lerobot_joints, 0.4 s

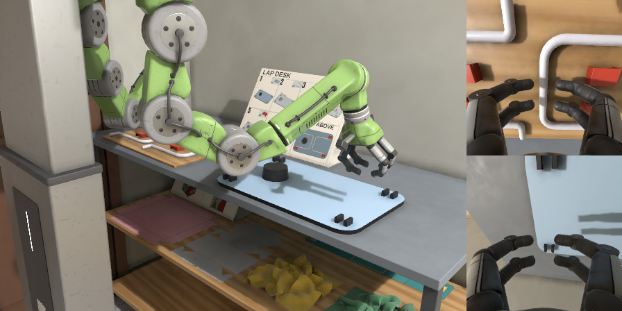R joints 26 -9 56 77 132 132 16, 512 -410 111, 30 -15 -94, 3 99 -15, 29, tips 18 -22 130, 18 22 131, -18 22 131, -18 -22 131. L joints 32 28 2 85 114 154 -8, 494 454 28, 0 0 -100, 0 100 0, 29, tips 18 23 131, 18 -23 130, -18 -23 130, -18 23 130. Torso joints 674. Base. Camera -473 -939 518, 66 68 -32, 72 -70 0
{"right_j1.pos": 26.4, "right_j2.pos": -8.6, "right_j3.pos": 55.7, "right_j4.pos": 77.2, "right_j5.pos": 132.0, "right_j6.pos": 131.8, "right_j7.pos": 15.7, "right_grip.pos": 23, "right_thumb_x.pos": 18.4, "right_thumb_y.pos": -22.4, "right_thumb_z.pos": 130.5, "right_index_x.pos": 18.4, "right_index_y.pos": 22.3, "right_index_z.pos": 130.6, "right_middle_x.pos": -18.4, "right_middle_y.pos": 22.3, "right_middle_z.pos": 130.6, "right_ring_x.pos": -18.4, "right_ring_y.pos": -22.3, "right_ring_z.pos": 130.6, "left_j1.pos": 31.9, "left_j2.pos": 28.0, "left_j3.pos": 1.9, "left_j4.pos": 85.3, "left_j5.pos": 114.5, "left_j6.pos": 154.4, "left_j7.pos": -7.5, "left_grip.pos": 23, "left_thumb_x.pos": 18.4, "left_thumb_y.pos": 22.9, "left_thumb_z.pos": 130.5, "left_index_x.pos": 18.4, "left_index_y.pos": -22.6, "left_index_z.pos": 130.3, "left_middle_x.pos": -18.4, "left_middle_y.pos": -22.6, "left_middle_z.pos": 130.3, "left_ring_x.pos": -18.4, "left_ring_y.pos": 22.6, "left_ring_z.pos": 130.3, "t1.pos": 674.1, "forward.pos": 0.0, "left.pos": 0.0, "turn_left.pos": 0.0}

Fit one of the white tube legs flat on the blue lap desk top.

{"right_j1.pos": 26.4, "right_j2.pos": -8.5, "right_j3.pos": 55.6, "right_j4.pos": 77.2, "right_j5.pos": 132.0, "right_j6.pos": 131.7, "right_j7.pos": 15.7, "right_grip.pos": 23, "right_thumb_x.pos": 18.4, "right_thumb_y.pos": -22.3, "right_thumb_z.pos": 130.4, "right_index_x.pos": 18.4, "right_index_y.pos": 22.2, "right_index_z.pos": 130.7, "right_middle_x.pos": -18.4, "right_middle_y.pos": 22.2, "right_middle_z.pos": 130.7, "right_ring_x.pos": -18.4, "right_ring_y.pos": -22.2, "right_ring_z.pos": 130.7, "left_j1.pos": 31.8, "left_j2.pos": 28.6, "left_j3.pos": -2.0, "left_j4.pos": 84.4, "left_j5.pos": 123.0, "left_j6.pos": 144.1, "left_j7.pos": 1.1, "left_grip.pos": 17, "left_thumb_x.pos": 18.4, "left_thumb_y.pos": 18.9, "left_thumb_z.pos": 130.5, "left_index_x.pos": 18.4, "left_index_y.pos": -17.6, "left_index_z.pos": 130.3, "left_middle_x.pos": -18.4, "left_middle_y.pos": -17.6, "left_middle_z.pos": 130.3, "left_ring_x.pos": -18.4, "left_ring_y.pos": 17.5, "left_ring_z.pos": 130.3, "t1.pos": 674.1, "forward.pos": 0.0, "left.pos": -0.1, "turn_left.pos": 0.0}
